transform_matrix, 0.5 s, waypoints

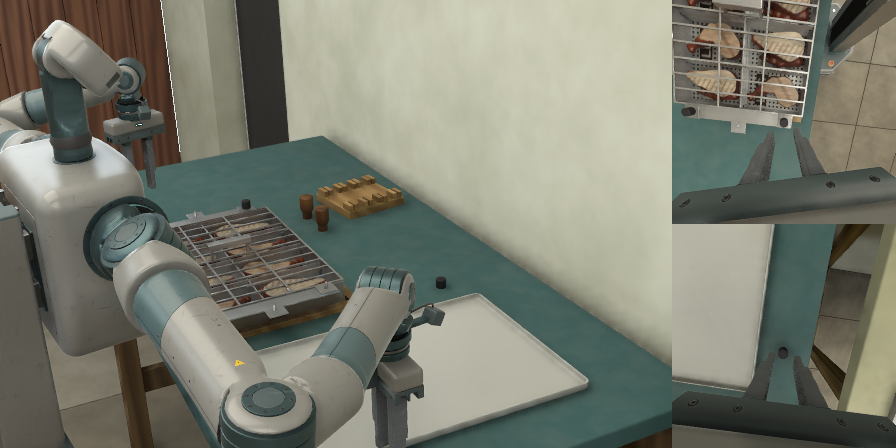R 320 -481 63, 0 0 -100, -13 -99 0, 34. L 330 531 169, -1 0 -100, -99 -14 1, 34. Base. Camera -307 -1420 929, 46 79 -40, 85 -53 -5
right matrix: 0.992 -0.127 -0.002 0.320 -0.127 -0.992 -0.001 -0.481 -0.002 0.002 -1.000 0.063; gripper: 0.034
left matrix: 0.137 -0.990 -0.005 0.330 -0.991 -0.137 -0.002 0.531 0.001 0.005 -1.000 0.169; gripper: 0.034
base: 0.000 0.000 0.000

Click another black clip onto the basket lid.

right matrix: 0.992 -0.127 -0.001 0.320 -0.127 -0.992 -0.001 -0.479 -0.001 0.001 -1.000 0.047
left matrix: 0.138 -0.990 -0.005 0.330 -0.990 -0.137 -0.002 0.531 0.001 0.005 -1.000 0.169
